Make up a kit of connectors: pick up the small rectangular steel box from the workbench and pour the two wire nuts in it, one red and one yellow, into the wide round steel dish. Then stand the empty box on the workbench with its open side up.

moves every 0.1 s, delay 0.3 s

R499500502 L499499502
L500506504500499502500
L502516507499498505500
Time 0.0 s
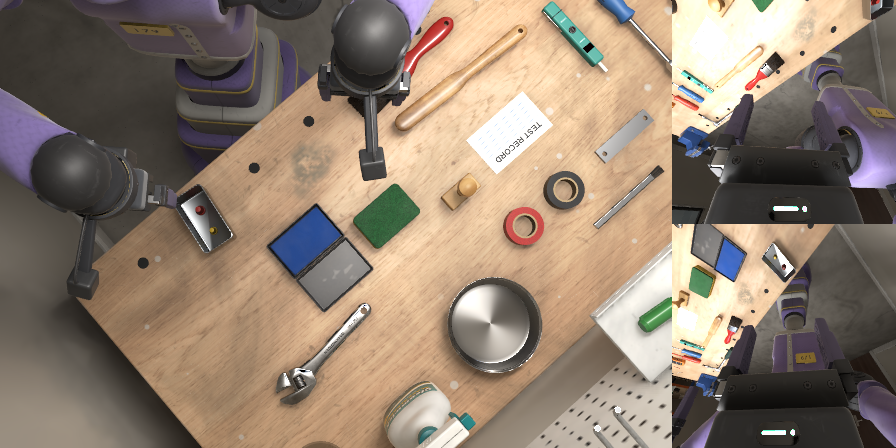C585 R444689273500600500400500506068e399653306 L507687303500600500400500506068e529656352

L504529510500496509500
L504542512501494514500e523541511
L498548510502493516500e517538513
L492548505504493517500e509525511
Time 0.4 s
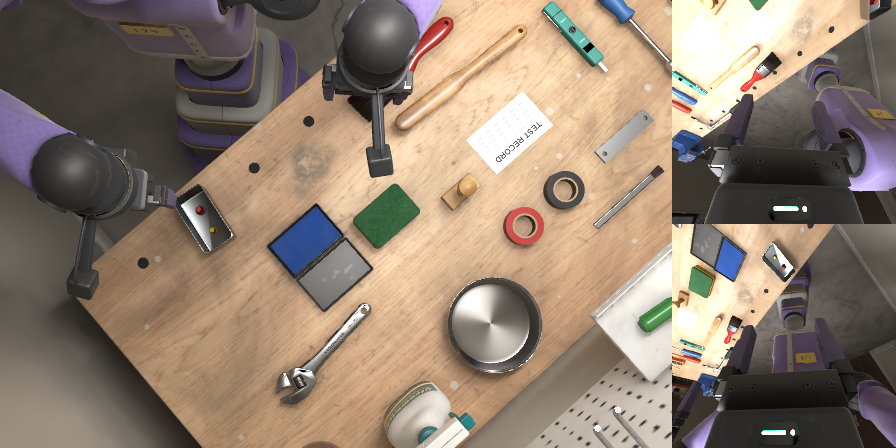C585 R444689273500600500400500506068e400653306 L508690304496600500400496504068e532659353

R497499501 L485546498507493516500
L477543491509493514500
L471538484512494512500
L467533479514495510500
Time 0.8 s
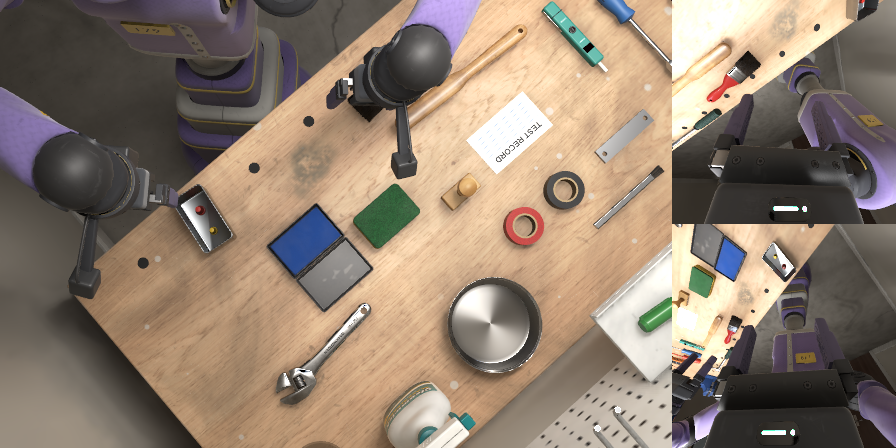C585 R445689273500600500400500506068e399653306 L508710307473596501404473494068e539674359

L464528476515495507500
L461524474515495505500e492571438
L459521474516496502500e476567438
L458519474518496499500
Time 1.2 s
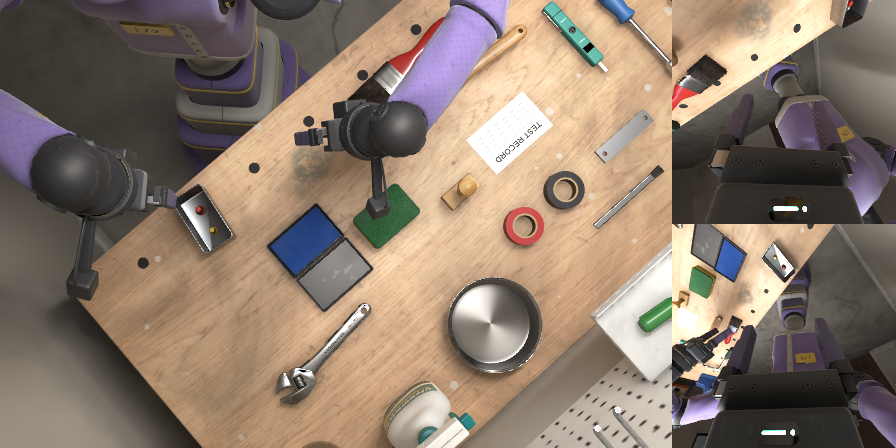C585 R444689273500600500400500506068e399653306 L494729298453587516413457478068e544684343

L458518474518496498500
L460518475518496496500
L462517478518496495500
L464517480518496494500
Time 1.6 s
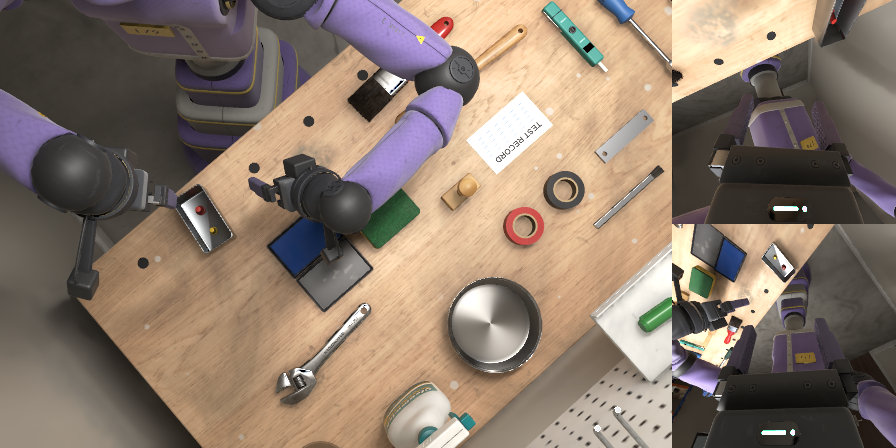C585 R444689273500600500400500506068e399653306 L477739286449579535415462462068e535711317

L466518482518497494500e453501469
L468518484517496493500e452496473
R499500502 L474514487514496493500
L481511492511497494500
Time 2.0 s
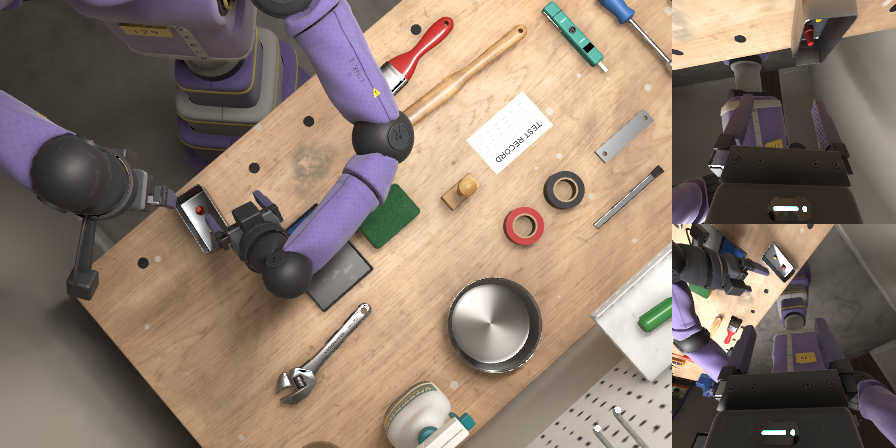C585 R444689273500600500400500506068e399653306 L463746277452571551415478451068e516720299

L489507497507498497500
L495502501502499499500
hold
hold
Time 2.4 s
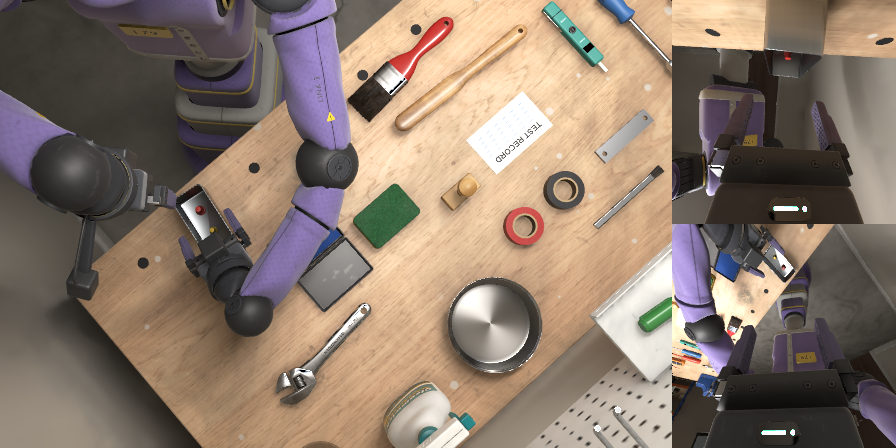C585 R444689273500600500400500506068e400653306 L451753270457562565416499445068e497718290

hold
L500499502
L500502503
L499516506
L497530509
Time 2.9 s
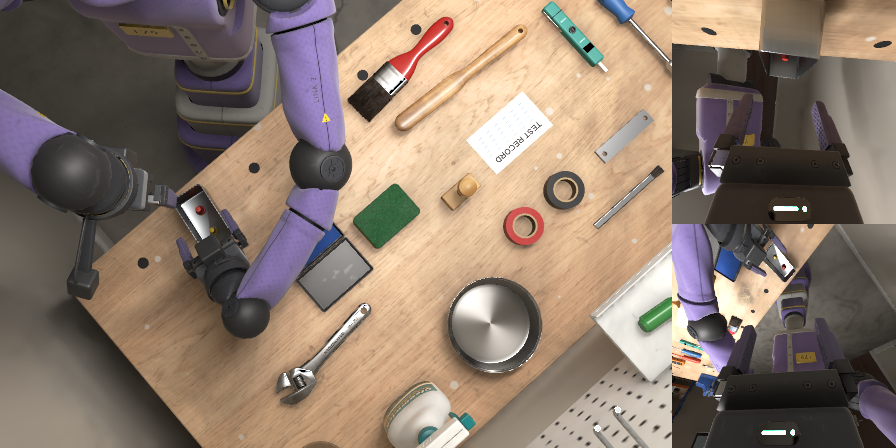C585 R444689273500600500400500506068e400653306 L450753270456562565417500445068e495718290

L497532508
L497526506500500500500
L498521505
L499516505
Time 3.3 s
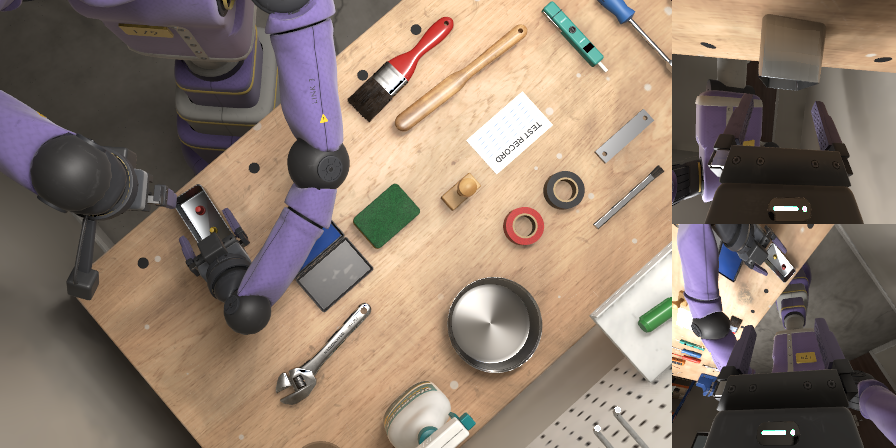C585 R444689273500600500400500506068e400653306 L450761271456562565417500445068e494721291

L499508505
hold
L500499503
L500499502500500499460
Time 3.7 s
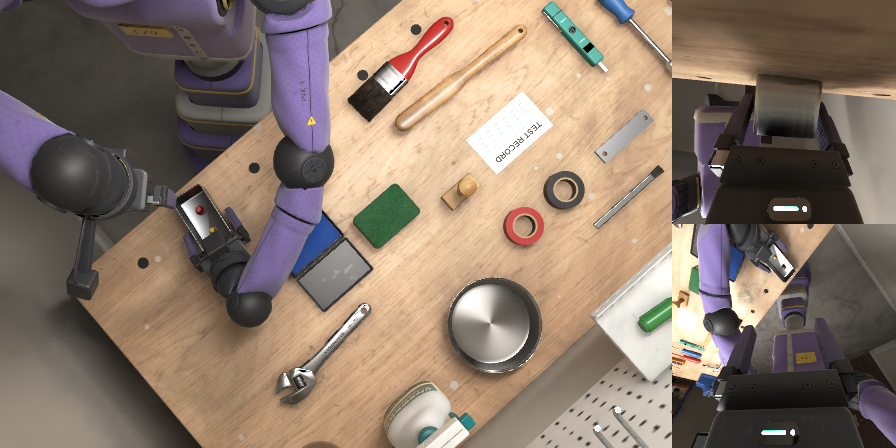C585 R444689273500600500400500506068e400653306 L449771273456561566417500445068e489724292

L500498503500500499460
L499498503500500500460
L500498503500500500460
L500498503500500500460
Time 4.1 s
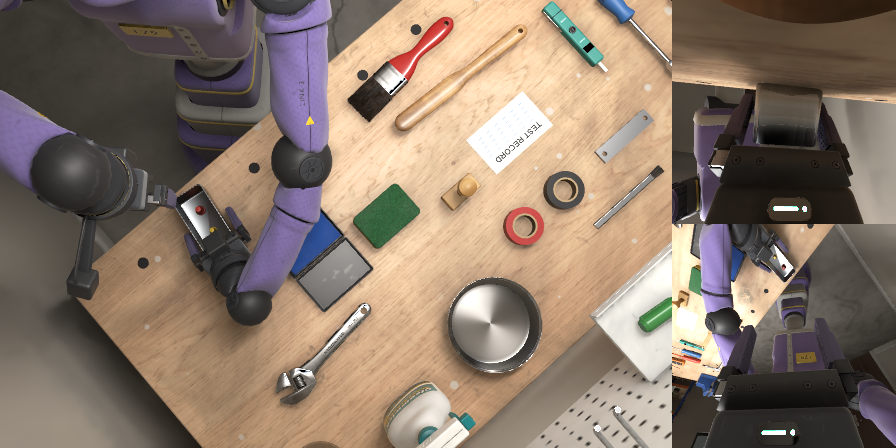C585 R444689273500600500400500506068e400653306 L449772273456561566417500445068e488725292

L500498503500500500490
L500496503500500500490
L499488503500500500490
L500478503
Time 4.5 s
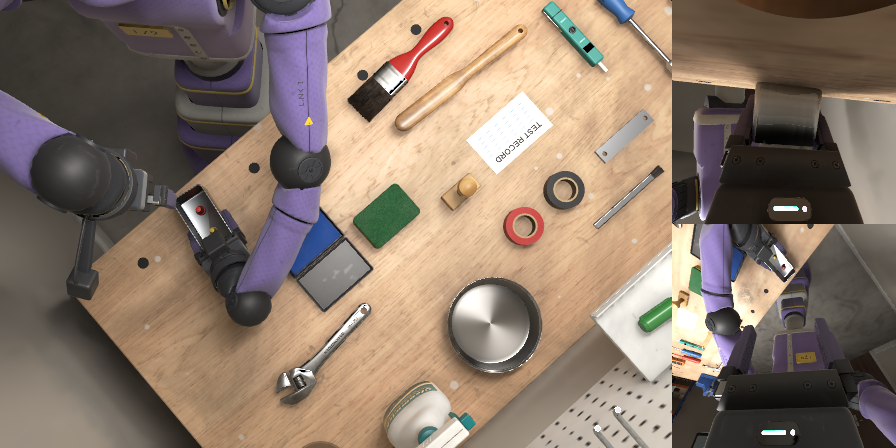C585 R444689273500600500400500506068e400653306 L449772273457561566417501445054e488725292

L500470503
L500469503
L500480503
hold
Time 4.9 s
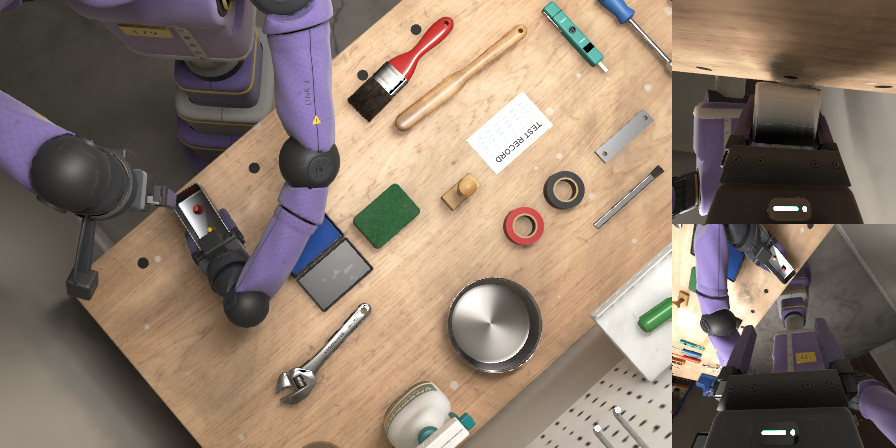C585 R444689273500600500400500506068e399653306 L449766273457562566417501445054e491724292

hold
hold
hold
hold
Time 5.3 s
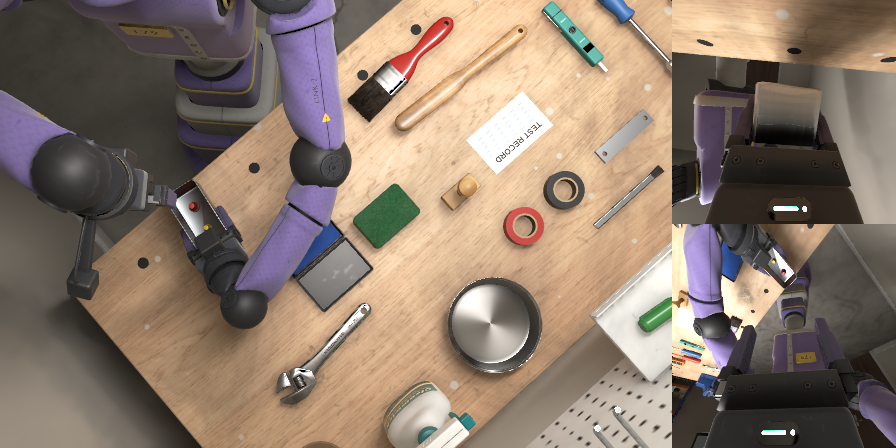C585 R444689273500600500400500506068e400653306 L449759273457561566417501445054e495722292

L499498504
L499498505
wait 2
L503498500496500498500
L507496498492500495500
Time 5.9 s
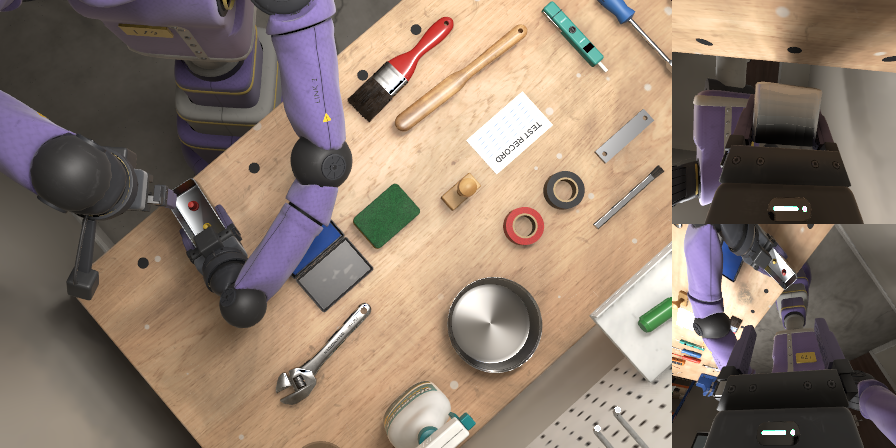C585 R444689273500600500400500506068e400653306 L449759273457561566417501445054e495723292

L520495492488500493500
L534494486486500491500e521484499
L544493482486500491500
L548493479488500492500
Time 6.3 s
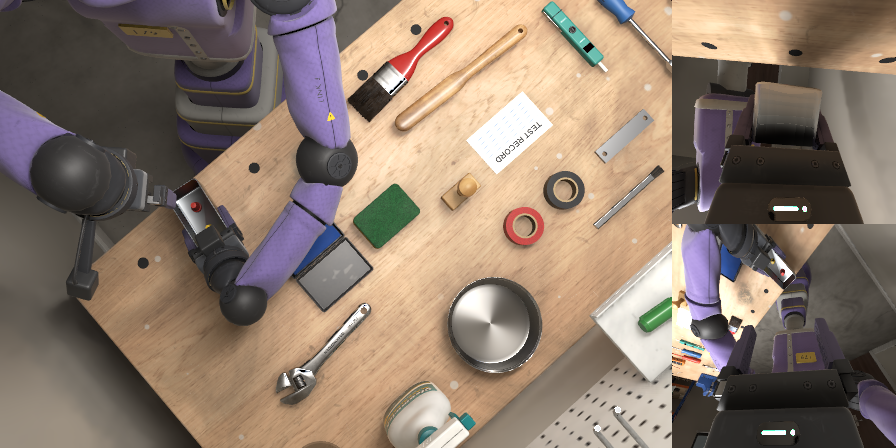C585 R444689273500600500400500506068e400653306 L450759273458565563417500445054e498722292

L550491479489500492500
L550490480489500492500
L550488481489500492500
L550487481489500492500
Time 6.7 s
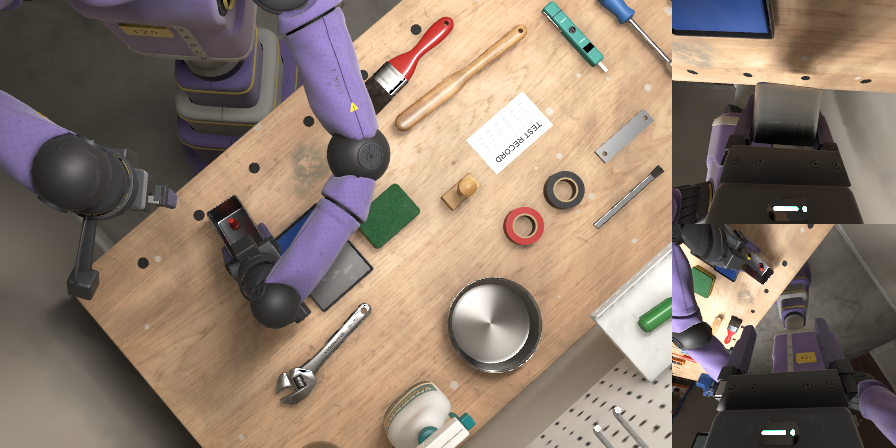C585 R444689273500600500400500506068e399653306 L468756264468583547417500444054e508715293

L550488482488500492500
L551490483488500492500
L552492484488500492500
L552494486487500491500
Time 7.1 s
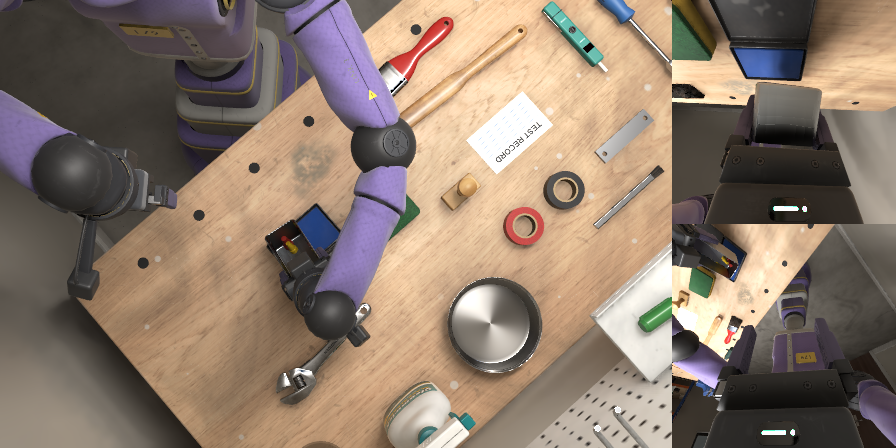C585 R444689273500600500400500506068e399653306 L491752255479592532417500444054e516709295

L553494487486500491500
L554493488486500490500
L554491489485500490500
L553491490485500490500
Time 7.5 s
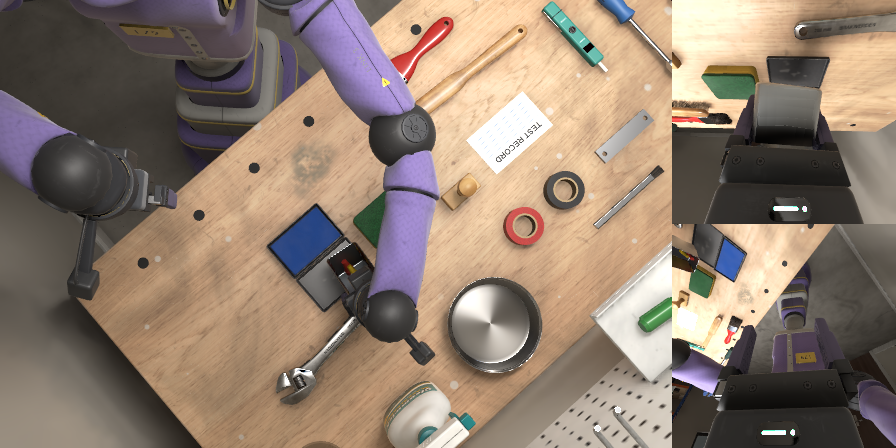C585 R444689273500600500400500506068e399653306 L514749247490598514417500444054e521704298

L551493491484500489500
L548495491484500488500e507495508
L541497491484500489500
L535498490483500489500
